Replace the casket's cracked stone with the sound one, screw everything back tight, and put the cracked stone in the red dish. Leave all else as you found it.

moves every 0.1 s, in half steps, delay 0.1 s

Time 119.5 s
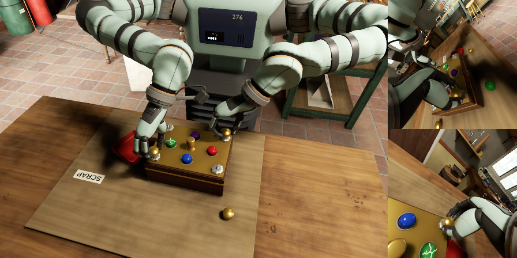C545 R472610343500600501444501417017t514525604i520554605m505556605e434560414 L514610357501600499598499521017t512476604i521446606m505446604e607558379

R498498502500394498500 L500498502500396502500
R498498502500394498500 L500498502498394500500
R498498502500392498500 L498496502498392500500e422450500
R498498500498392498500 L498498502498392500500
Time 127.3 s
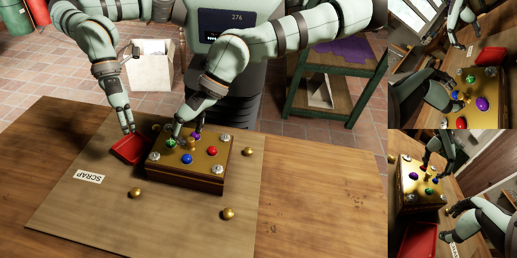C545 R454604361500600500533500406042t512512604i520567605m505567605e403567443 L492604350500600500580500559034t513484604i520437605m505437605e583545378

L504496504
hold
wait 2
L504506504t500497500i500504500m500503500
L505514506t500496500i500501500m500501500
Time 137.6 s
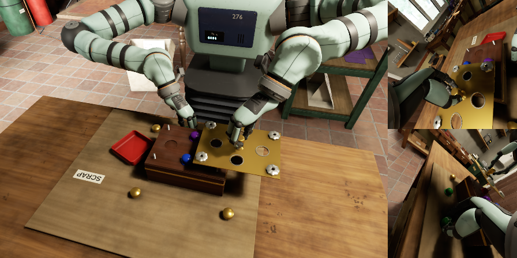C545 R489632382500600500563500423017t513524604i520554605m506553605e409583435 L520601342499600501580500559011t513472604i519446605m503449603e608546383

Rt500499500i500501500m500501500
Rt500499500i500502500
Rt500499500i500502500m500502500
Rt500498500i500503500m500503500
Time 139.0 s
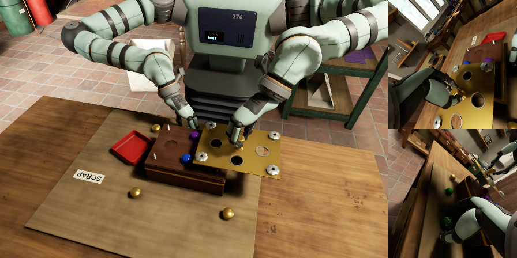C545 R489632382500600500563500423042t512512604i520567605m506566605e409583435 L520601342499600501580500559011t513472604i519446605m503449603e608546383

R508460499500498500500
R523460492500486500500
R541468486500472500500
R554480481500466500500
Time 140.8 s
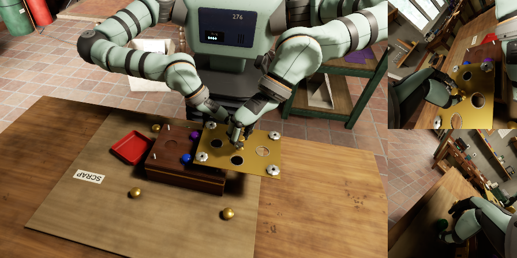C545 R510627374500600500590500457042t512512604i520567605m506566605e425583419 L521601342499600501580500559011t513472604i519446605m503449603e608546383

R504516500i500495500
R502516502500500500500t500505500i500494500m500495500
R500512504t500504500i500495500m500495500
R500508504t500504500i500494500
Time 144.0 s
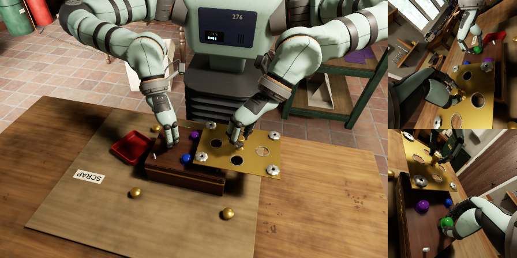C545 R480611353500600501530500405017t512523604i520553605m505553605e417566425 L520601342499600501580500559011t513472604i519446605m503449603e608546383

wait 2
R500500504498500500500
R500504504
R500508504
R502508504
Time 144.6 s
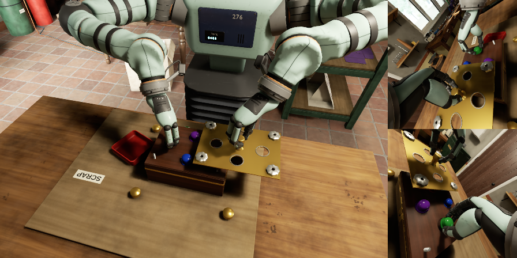C545 R480612353500600500530500405017t512523604i520553605m505553605e417566425 L520601342499600501580500559011t513472604i519446605m503449603e608546383

R500506504
R500502504
R500500504
hold
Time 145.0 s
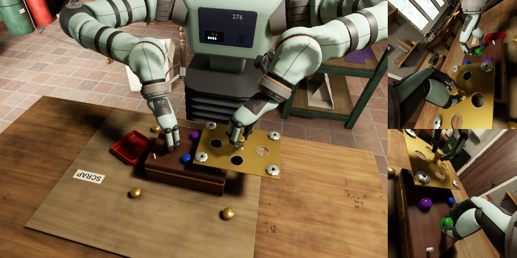C545 R480614354500600500530500405017t512523604i520553605m505553605e417568425 L520601342499600501580500559011t513472604i519446605m503449603e608546383

hold
Rt502510498i499494499m500495498
Rt501503499i500498499m500498499
Rt500499500i500501500m500501500
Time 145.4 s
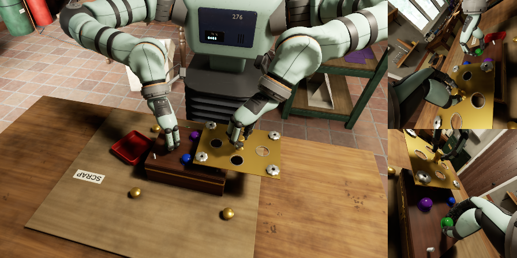C545 R480614354500600500530500405017t512523604i520553606m505553605e417568425 L520601342499600501580500559011t513472604i519446605m503449603e608546383

Rt500499500i500502500m500502500
Rt500499500i500502500m500502500
Rt500498500i500503500m500503500
Rt500494500i500508500m500506500
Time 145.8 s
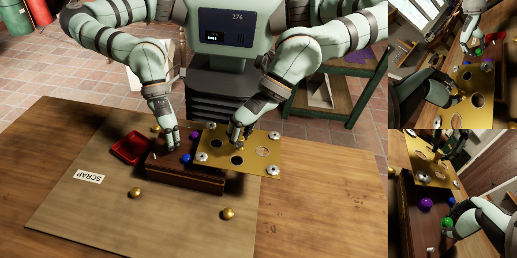C545 R480614354500600500530500405021t512521605i520555606m505555605e417568425 L520601342499600501580500559011t513472604i519446605m503449603e608546383

Rt500489500i500512500m500511500
Rt501491500
Rt501495500i499508500
Ri500502500
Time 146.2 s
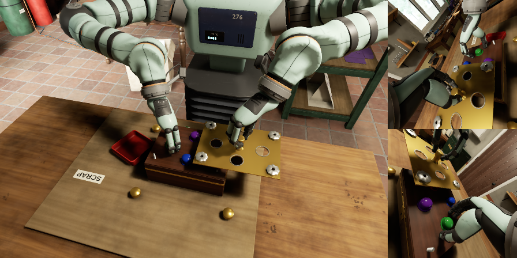C545 R480614354500600500530500405041t512512605i520566606m505565605e417568425 L520601342499600501580500559011t513472604i519446605m503449603e608546383

hold
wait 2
R500492504
R498476504
R495460513500498500500 L498492504
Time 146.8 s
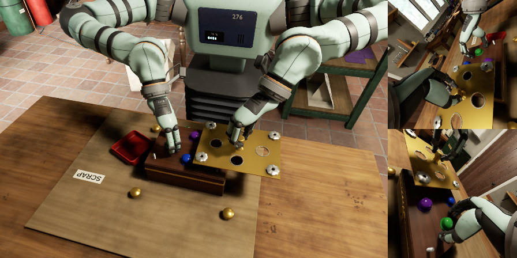C545 R480613354500600500530500405042t513512605i520567606m505567605e417567425 L520601342499600501580500559011t513472604i519446605m503449603e608546383

R482462542500490500500 L487492507
R469474575500480500500 L471492513
R457488595500474500500 L456490518498502500500
R454502601500472500500 L442490522
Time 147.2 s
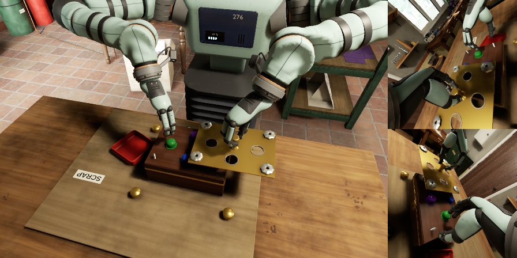C545 R476607364500600499539499408042t513512605i520567606m505567605e411564432 L516601344499600501581500559011t513472604i519446605m503449603e606545382

R457520599502472500500 L432494523
R462538586502472500500 L428496523498500500500
R477558554502476500500 L436500522e435496490
R490570525502480500500e489532515 L448504519e445500491
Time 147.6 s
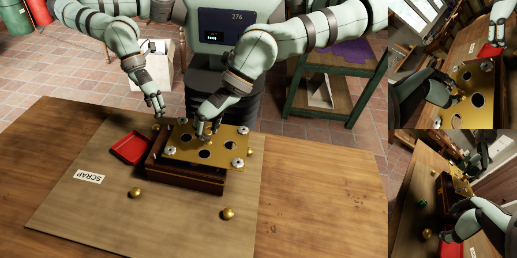C545 R467613383500600499557499418042t513512605i520567606m505567605e400565451 L501601348499600500581501559011t513472604i519446605m503449603e594544379

R499562508502488500500 L463506514498502502500e459504494
R504540504 L477502508
R504522504 L491498507
R502508504 L499494506500500500500
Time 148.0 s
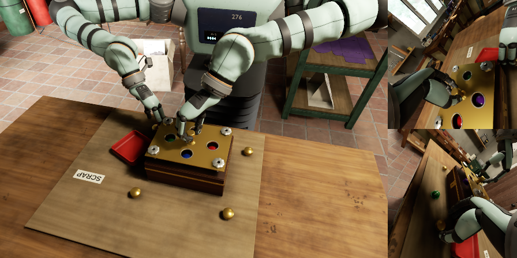C545 R466625385500600500563500422042t513512605i520567606m505567605e398571453 L493604350499600500581501558011t513472604i519446605m503450603e585544378

hold
hold
hold
hold
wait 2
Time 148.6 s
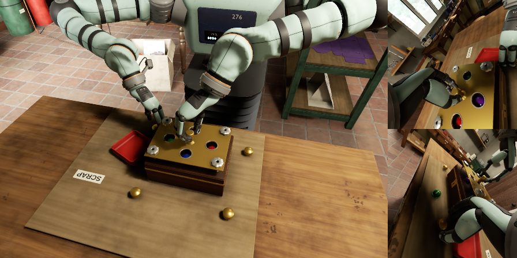C545 R466626385500600500563500422042t513512605i520567606m505567605e398572453 L493604350499600500581501558011t513472604i519446605m503450603e584544378

hold
R504496502 L504492504
hold
R504498502
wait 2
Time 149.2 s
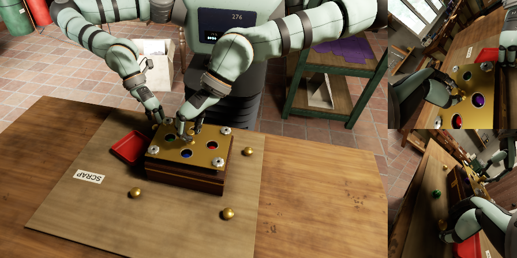C545 R466626385500600500563500422042t513512605i520567606m505567605e398572453 L493604350499600500581501558011t513472604i519446605m503450603e585544378

R502496504
L502492502
L502494502498502500500
L502498502
L502500502
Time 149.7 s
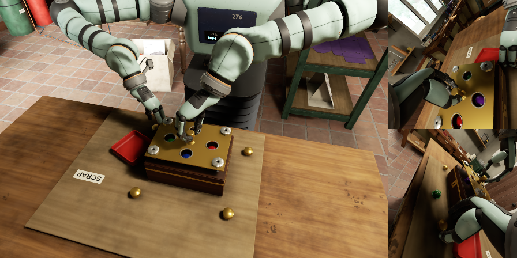C545 R466626385500600500563500422042t513512605i520567606m505567605e398572453 L493604350499600499582501558011t513472604i519446605m503450603e585544378

L502502502
L502502504
L502502504
L502502504
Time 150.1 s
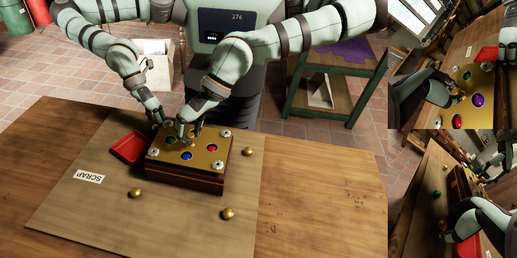C545 R466626385500600500563500422042t513512605i520567606m505567605e398572453 L493606350499600499582501557011t513472604i519446605m503450603e584545378

L502502504
L502502504
L502502502
L502502502
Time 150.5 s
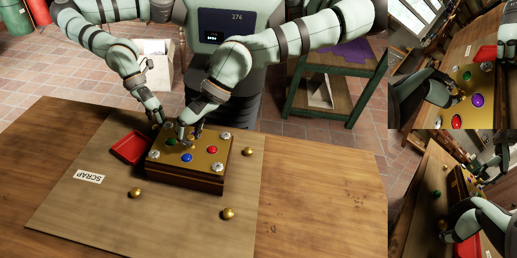C545 R466626385500600500563500422042t513512605i520567606m505567605e398572453 L493608350499600499582501557011t513472604i519446605m503450603e584546377

L502502504
L502502504
hold
hold
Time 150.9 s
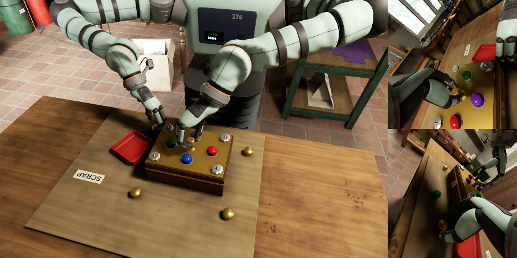C545 R466626385500600500563500422042t513512605i520567606m505567605e398572453 L493610350499600499582502557011t513472604i519446605m503450603e584547377

hold
Lt498509500i500496500m500496500
Lm500496499
Lt498510500i499496499m501496499
L504500502t498511500i499496499m501496499
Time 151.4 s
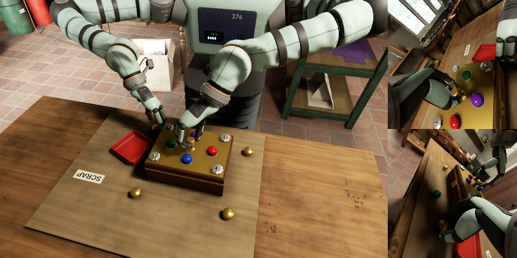C545 R466626385500600500563500422042t513512605i520567606m505567605e398572453 L493609350499600499582502557018t512476604i519443605m503447603e584547377

L504502502t499505500i500495500m500495500
L502500502t499501500m499493501
Li500498501m500493502
Lm500496502
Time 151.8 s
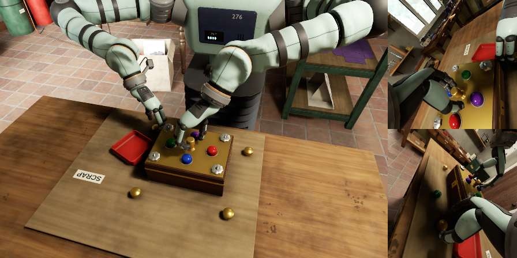C545 R466626385500600500563500422042t513512605i520567606m505567605e398572453 L493610350499600499582502557031t511484604i519438604m503442602e584548377

Li499500501
Lm500500501
Lm500500501
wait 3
L509480491500498500500t502505501i502496500m502496501
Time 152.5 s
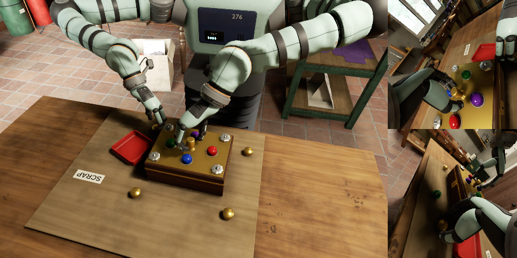C545 R466626385500600500563500422042t513512605i520567606m505567605e398572453 L493610350499600499582502557032t510483604i518438605m503438605e584548377

L518466476
L533476447500494500500t502505500m502496500
L547494421500488500500
L555504406500486500500
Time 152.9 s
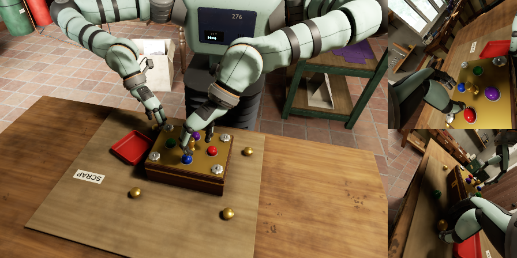C545 R466626385500600500563500422042t513512605i520567606m505567605e398572453 L498606341499600499580501560041t512487605i520434606m505434605e587547377

L557508404500486500500
L555520410500484500500
L548534419500484498500
L531556449500486498500e487536491
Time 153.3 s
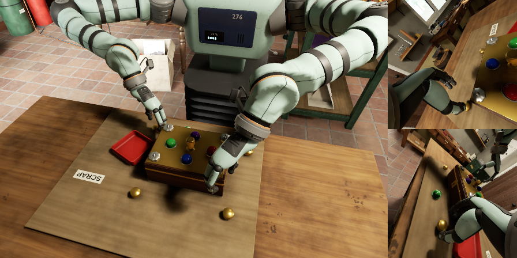C545 R466626385500600500563500422042t513512605i520567606m505567605e398572453 L510610321499600500572500569042t512488604i520434606m505433605e590554376

L514572481498488500500e485530491
L504562496
L500542502500498500500
L502522504
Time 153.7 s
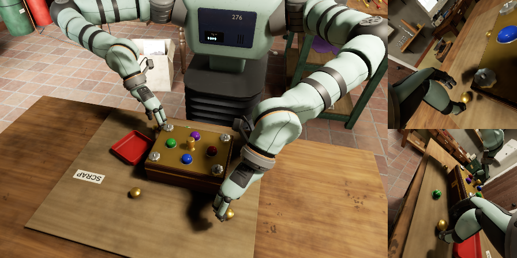C545 R466626385500600500563500422042t513512605i520567606m505567605e398572453 L513624315500600500568500574042t512488604i520434606m505433605e588561374

L502508504
hold
L500498502
L500498502
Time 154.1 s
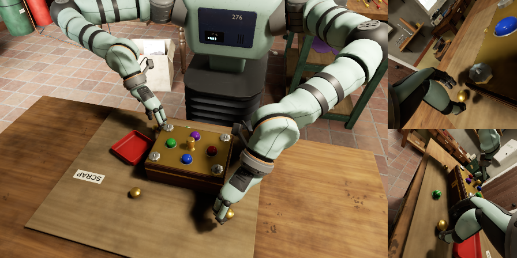C545 R466626385500600500563500422042t513512605i520567606m505567605e398572453 L513626316500600500568500574042t512488604i520434606m505433605e588563374

hold
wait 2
R502504502t500504500i500497500m500497500 L502504504498500500500t500497500i500503500m500503500
R502512504t500506500i500494500m500495500 L502512504t500494500i500505500m500505500
R502516504 L502516502i500505500
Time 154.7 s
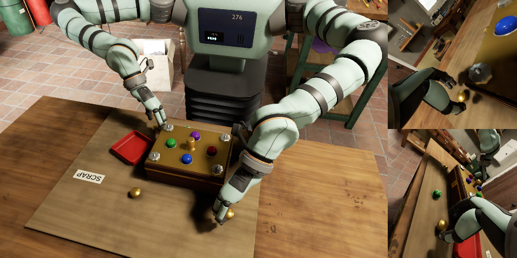C545 R466627385500600500563500422041t513512605i520567606m505566605e398572452 L513627316500600500568500574041t512488604i520434606m505433605e588563374

R500516502t500505500i500494500m500495500 L502516502i500506500m500505500
R500514502t500504500i500493500m500495500 L502514502t500496500i500506500m500505500
R502508502t500504500i500494500m500495500 L502508502i500506500m500505500
R502502502t500504500i500493500m500495500 L502502504t500496500i500506500m500505500
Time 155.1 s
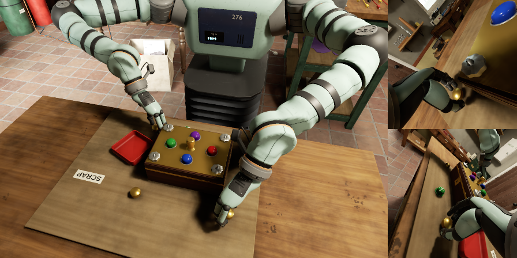C545 R466631385500600500563500422028t513518605i520559606m505560605e398575452 L513631315500600500568500574029t513482604i520441606m505440605e587565373

Rt500504500i500493500m500495500 Lt500496500i500506500m500505500
R500498502t500505500i500493500m500495500 Lt500496500i500506500m500505500
Rt499500500i499498499m500495500 L500498502t500499500i500503500m500505500
R502498502t500504499i499496499m500499499 Lt500501500i500501499m500505500
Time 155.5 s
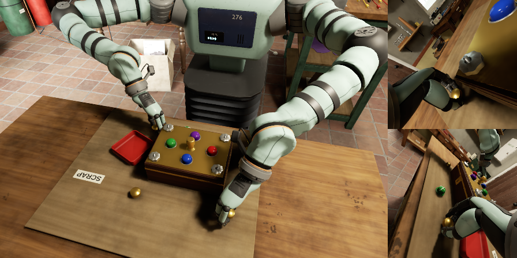C545 R466632385500600500563500422020t513521605i521552606m505555606e398575452 L513632316500600500568500574020t512479605i520447606m505445605e587565373

Rt501511497i499494498m500497498 Lt501496499i499504499m500501499
Rt502517495i499492497m500495497 Lt501488497i499506498m500502498
Rt502513497i499493498m500495498 Lt502482495i499509497m500504497
Ri498492498 Lt502481495m500506497
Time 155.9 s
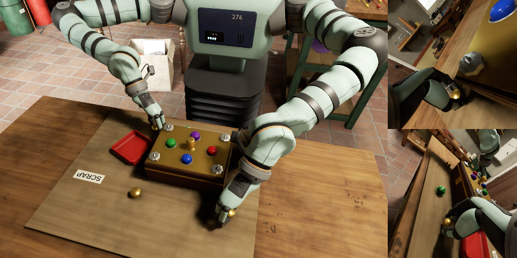C545 R466632385500600500563500422018t512522604i521551606m505554605e398575452 L513632315500600500568500574019t513480604i520449606m505447605e587566373

R500498502t502512497 Lt502483495i498509497
L500498502
hold
hold
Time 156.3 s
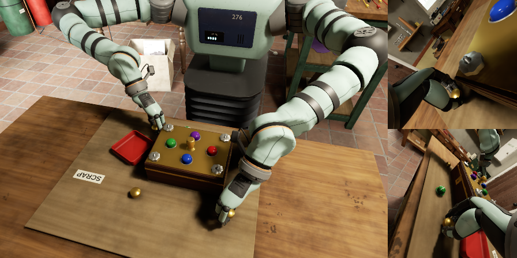C545 R466632385500600500563500422017t512522604i520551606m505554605e398575452 L513632316500600500568500574017t512478604i520449605m506447604e587566373

R502484500 L502476502500496500500
R502468502500496500500 L502456502500488500500
R502454502500482500500 L500448504500464500500
R500448502500466500500 L501448506500440500500
